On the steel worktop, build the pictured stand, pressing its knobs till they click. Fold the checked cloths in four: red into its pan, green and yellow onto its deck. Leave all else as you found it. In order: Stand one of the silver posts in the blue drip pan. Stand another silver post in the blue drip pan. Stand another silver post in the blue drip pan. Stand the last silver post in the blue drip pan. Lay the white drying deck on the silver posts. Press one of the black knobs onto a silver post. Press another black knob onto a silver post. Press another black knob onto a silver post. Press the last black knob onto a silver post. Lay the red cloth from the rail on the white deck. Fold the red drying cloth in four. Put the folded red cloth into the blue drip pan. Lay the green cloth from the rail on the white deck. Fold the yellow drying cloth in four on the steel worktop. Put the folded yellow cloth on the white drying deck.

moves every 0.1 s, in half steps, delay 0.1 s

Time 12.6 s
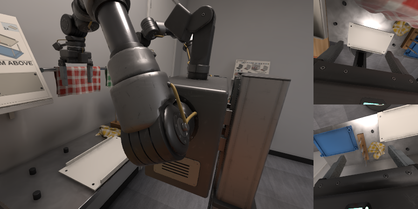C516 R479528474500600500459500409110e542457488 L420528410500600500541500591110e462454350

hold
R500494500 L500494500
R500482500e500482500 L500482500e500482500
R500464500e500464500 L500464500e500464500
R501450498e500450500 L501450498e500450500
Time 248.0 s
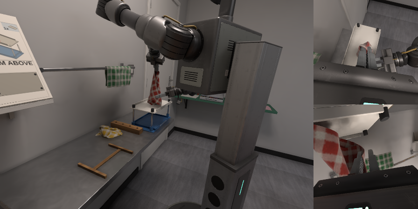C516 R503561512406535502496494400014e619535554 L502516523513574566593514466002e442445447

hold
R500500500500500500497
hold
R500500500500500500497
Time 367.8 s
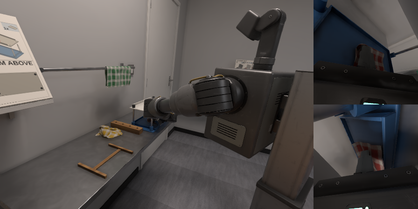C516 R513615552415548521544587479000e624548525 L495610533430535562541449575000e500559437

L495504506
L493504505498498499500
L491504505498498499500
L490504506
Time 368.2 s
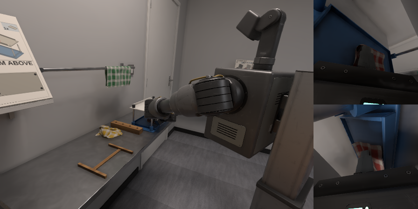C516 R513615552415548521544587479000e624548525 L494611534429536561540449576000e501560437

L490506506499498497500
L491506505499498497500
L491506505497498496500
L491506505497498496500
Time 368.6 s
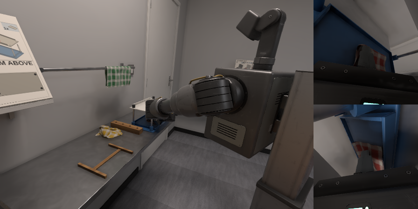C516 R513615552415548521544587479000e624548525 L492612536429537560538449577000e502560437

L491506505497498496500
L492506503497498496500
L489506504
L492506503498498499500
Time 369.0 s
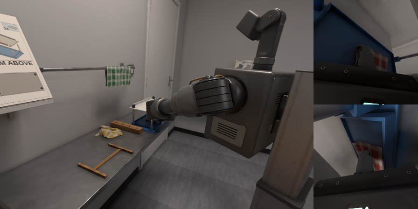C516 R513615552415548521544587479000e624548525 L490613536429540558536450579000e503561438

L492506503498498499500
L495504502
L495502502
hold
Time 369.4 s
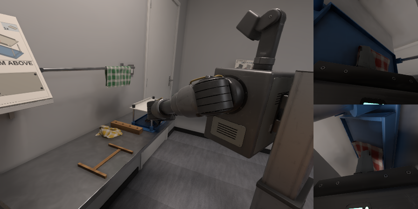C516 R513615552415548521544587479000e624548525 L488614537429541557535450580000e505561438

hold
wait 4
L497500501
hold
hold
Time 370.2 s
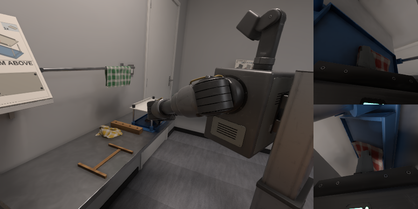C516 R513615552415548521544587479000e624548525 L488614537429541557535450580000e505561438

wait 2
L503498499
L503496499
L505494498502500501500
L505492498
